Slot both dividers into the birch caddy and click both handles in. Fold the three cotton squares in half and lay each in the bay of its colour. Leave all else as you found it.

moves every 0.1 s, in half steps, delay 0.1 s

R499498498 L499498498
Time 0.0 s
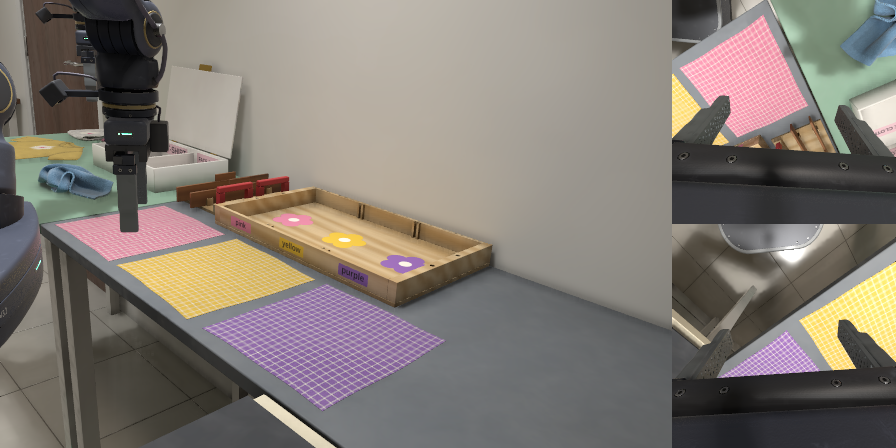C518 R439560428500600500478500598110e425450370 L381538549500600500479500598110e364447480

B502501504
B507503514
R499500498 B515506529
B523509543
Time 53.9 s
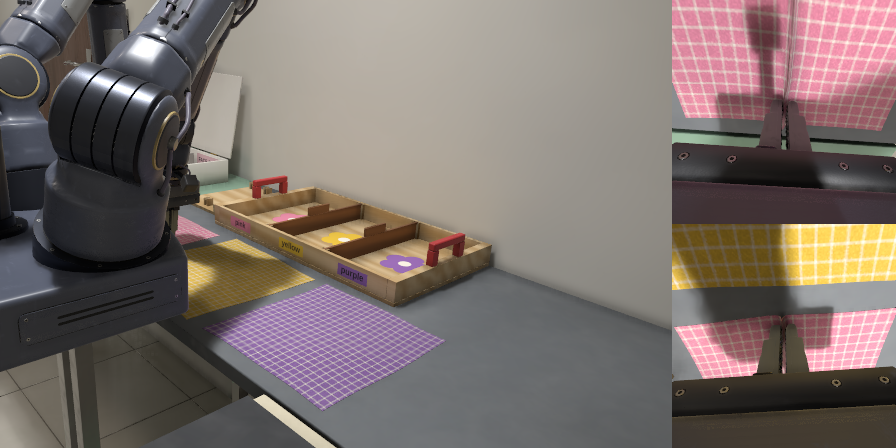C518 R425602513493600507429500430002e460479476 L388602550493600507429500430004e391466536

R501502497 L501500497
R501488497e509496495 L501488497
R499472498e514486488 L502470499500500500495
R499452498e515476478 L501452497
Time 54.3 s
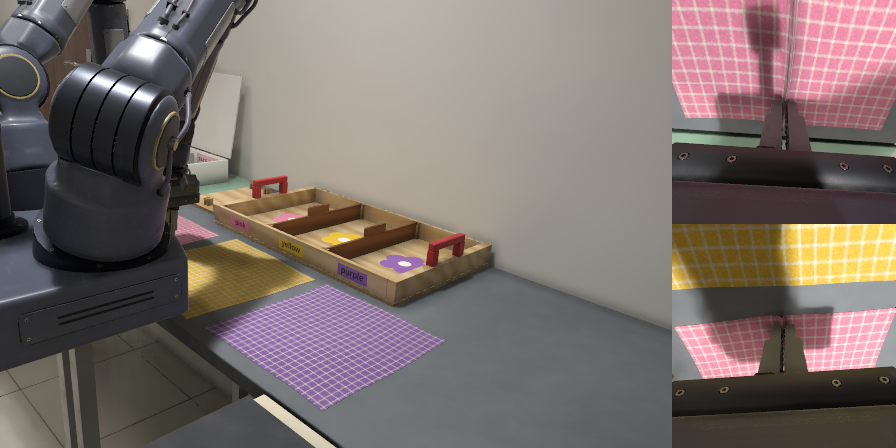C518 R425601513493600507429500430002e460479476 L388601550493600507429500430003e391465535

R501440497e516468471 L499440498
R501424497e520462462 L499424498e429450445
R499412498e522458456 L499412498e418448433
R499406498e520460453 L501406497e417454427
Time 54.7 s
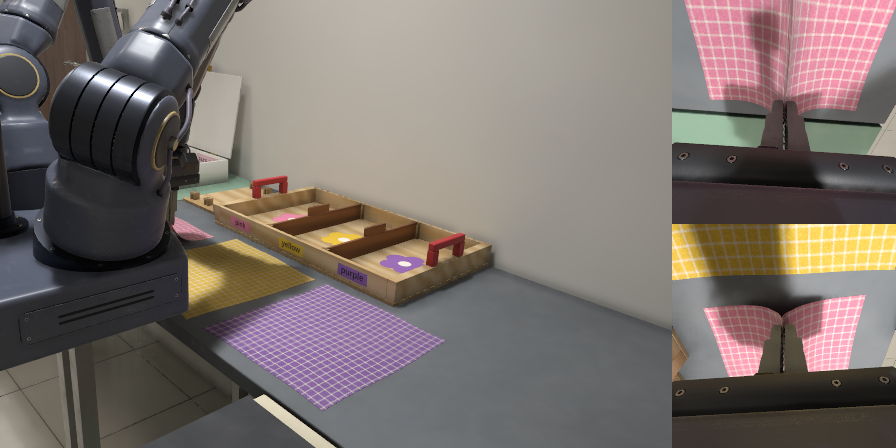C518 R425590513493600507429500430002e463472470 L388590550493600507429500430002e380456527

R499410498e516464455 L501410497e422466429
R501422497 L501420497e435476440
R501436497 L499436498
R501462497 L499462498
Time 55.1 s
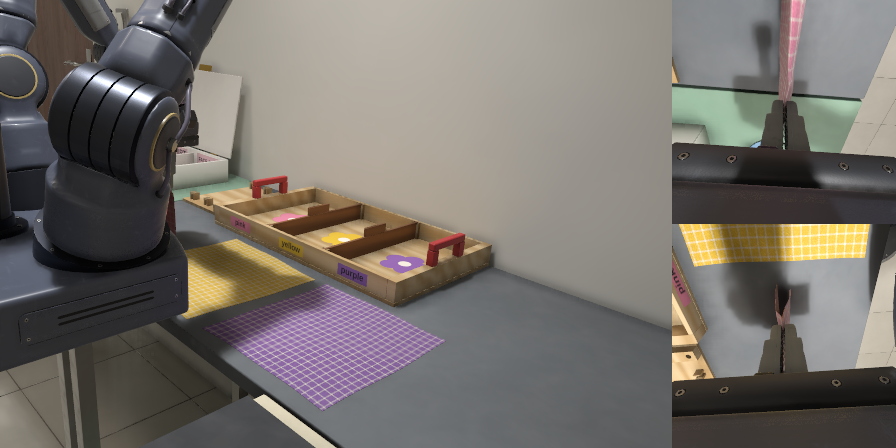C518 R425570513493600507429500430002e467463459 L388570550493600507429500430002e361448510

R499486498
L501498497
hold
hold
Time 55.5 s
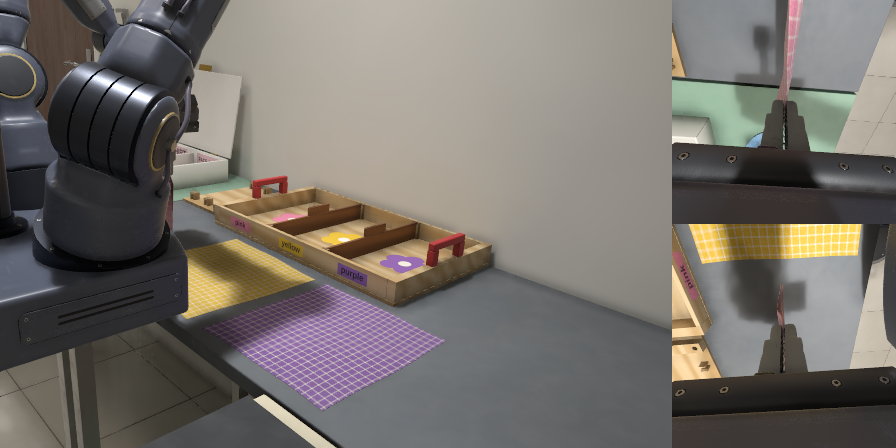C518 R425567513493600507429500430002e467463458 L388567550493600507429500430002e360448509

hold
hold
hold
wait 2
R511492496502510499500 L523492505503508501500
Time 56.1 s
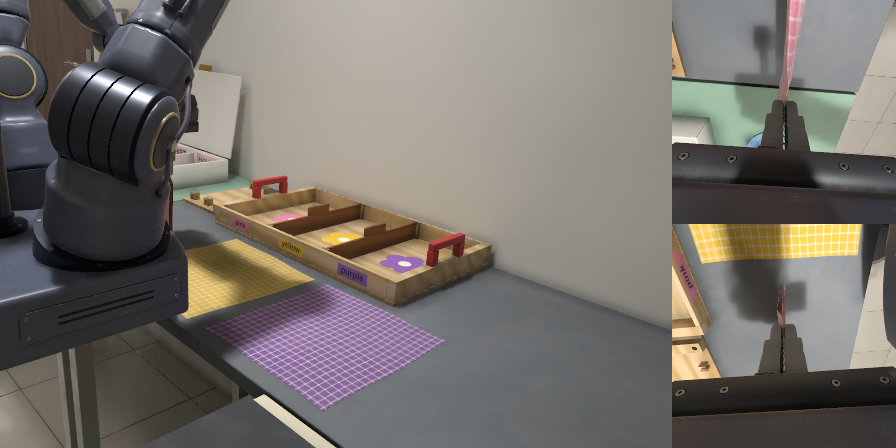C518 R425567513493600507429500430002e467463458 L388567550493600507429500430002e360448509

R524482494503520501500 L552482515504518500500
R536472492504530500500 L581472524504530500500
R544468489504536500500 L596466530504536500500
R544464492506538499500 L605464529506540499500
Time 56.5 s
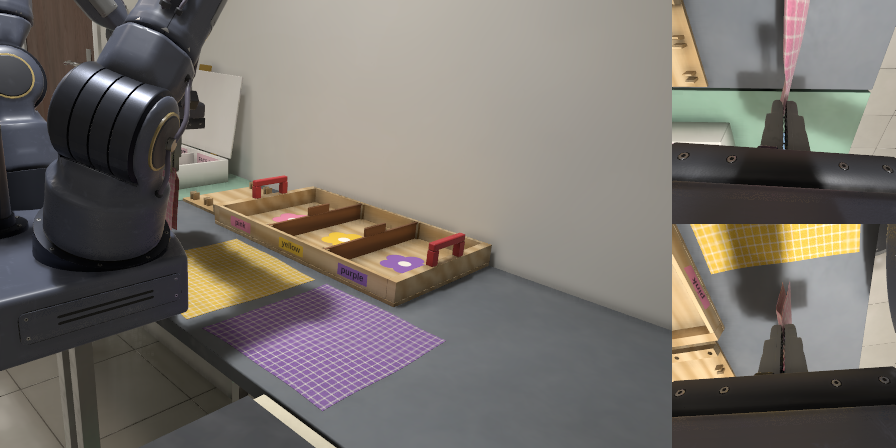C518 R430563512494599510419501441002e468459451 L400563554494599510419501441002e366448512

R545464494504538500500 L607464528506540499500
R542466498504540500500 L606468527506538499500
R543470499506540499500 L609470525506538499500
R542474502506540499500 L610474522506540499500
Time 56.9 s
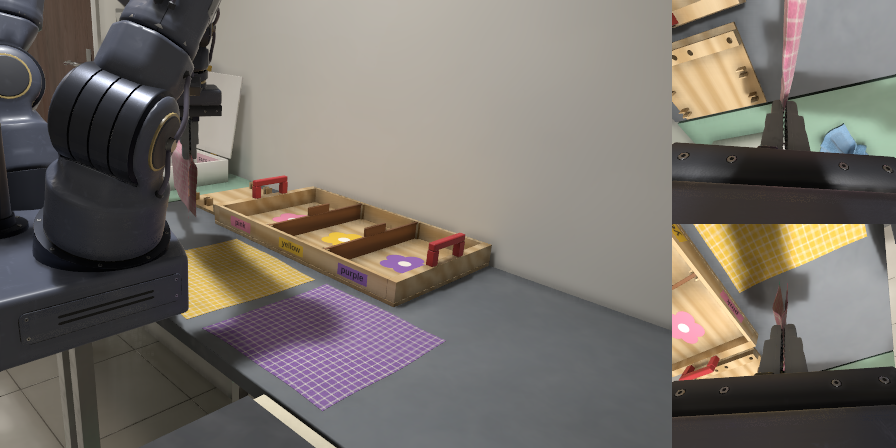C518 R438557512497599514407503463002e469455445 L419557560497599514407503462002e373449515

R540476503506538499500 L611476519506540499500
R541478507507540501500 L614478520506540499500
R540480510507540501500 L612480516506540499500
R541486512506540499500 L612484514506540499500
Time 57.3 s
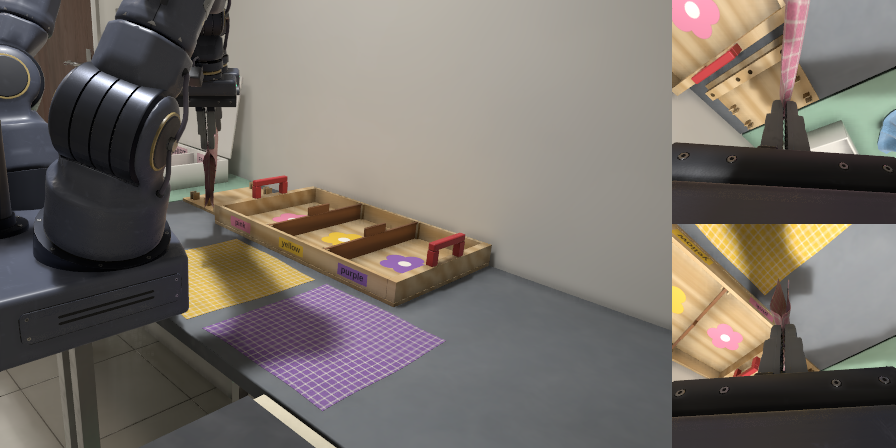C518 R448552513503598519400504493002e467452439 L445552565502598519400504493002e387454520

R542492514506540499500 L612492509507540501500
R541498516504538500500 L611498508506540499500
R540502519504540500500 L610504506506540499500
R541508521506540499500 L609508504506540499500
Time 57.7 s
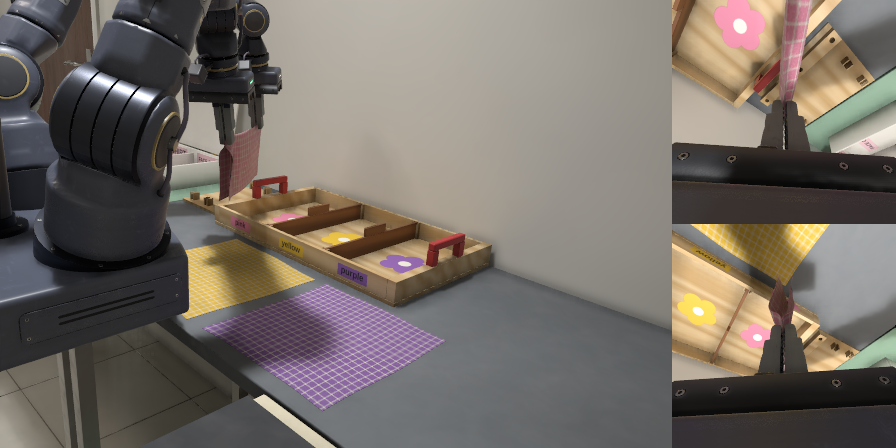C518 R456551517508597521402504521002e466452440 L468551567508597521402504521002e401461524

R540514524506538499500 L607512501506538499500
R542518527506538499500 L608516498508540498500
R543522529506540499500 L610522497508540498500
R547524531507540501500 L608526493506540499500
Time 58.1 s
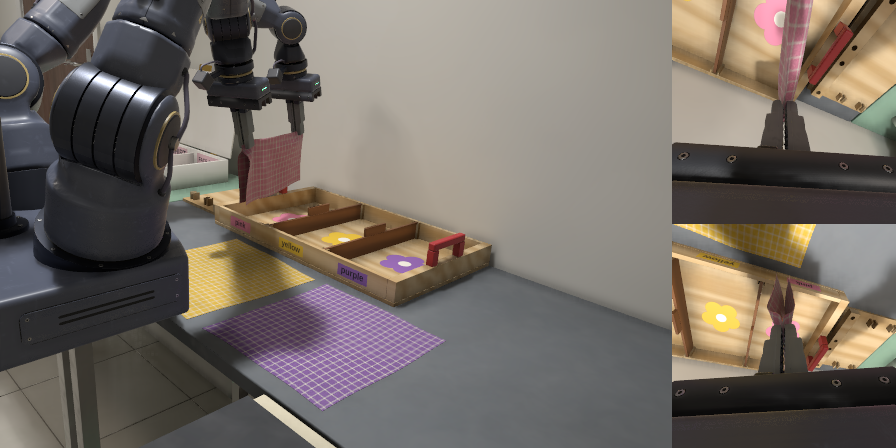C518 R465554522515596522412503548002e464454446 L490554568514597522412502548002e416472527

R546526530507538501500 L601526493506538499500
R543534520504532500500 L586534487505532497500
R536544512504524498500 L573544483504524498500
R530554497502514499500 L549554482502514499500
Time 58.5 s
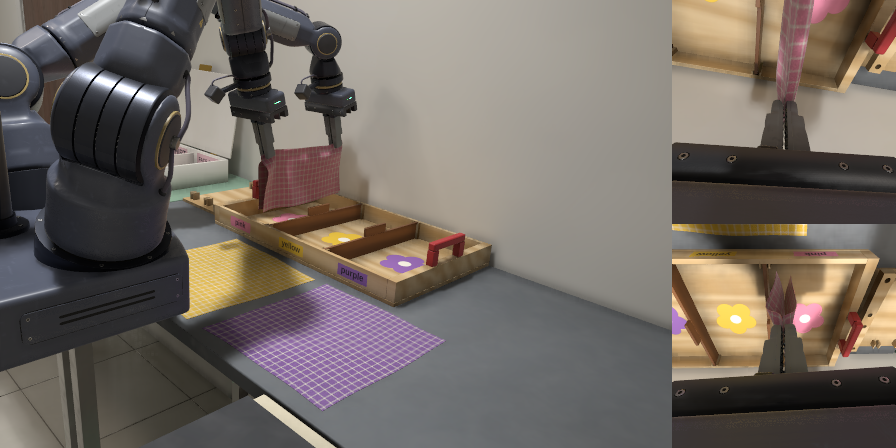C518 R474561528520596521427501568002e463458453 L510561566520596521427500568002e428486527

R518558488 L528558485502506499500
R497558499 L500556500
R477556517 L477554517
R463552532 L462550535
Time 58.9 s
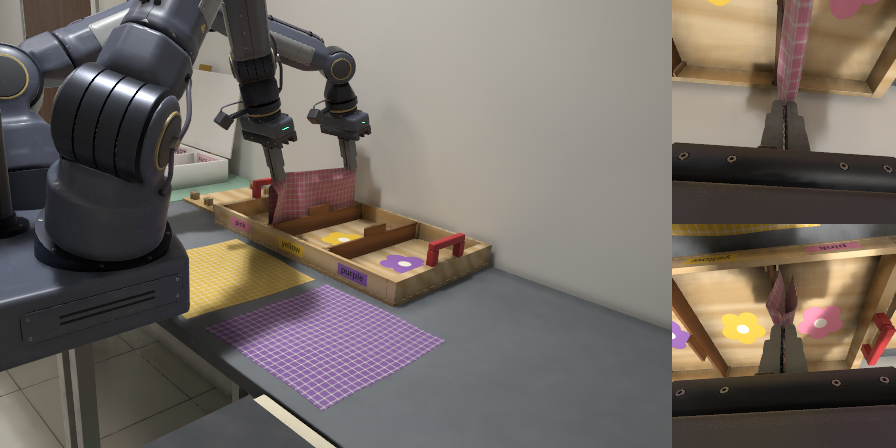C518 R477572528521596521430500571002e462463460 L514572565521596521430500571002e431491528

R460546535 L459548538
R458546536e482540546 L461546537e480518534
R460546535 L463544536
R460546535 L463546536
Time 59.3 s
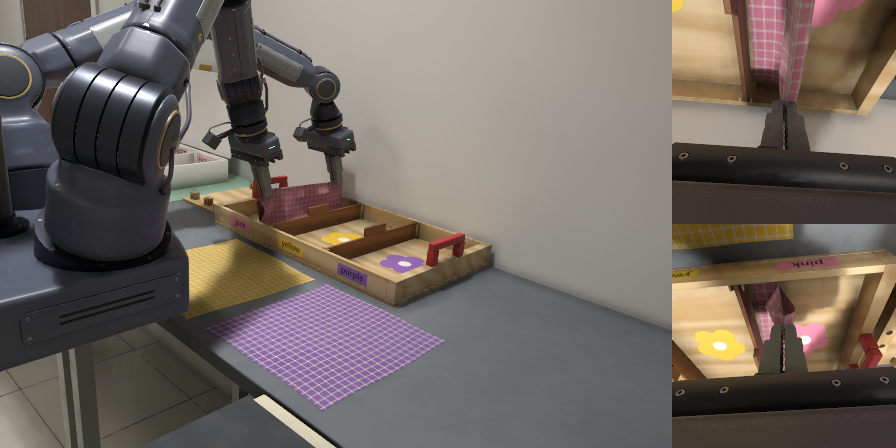C518 R469583536521596520430501571002e458471470 L507583573521596521430500571002e427494535

R460544535 L461546537
R460544535 L460546535
R460546535 L462544535
R464542534 L465542533
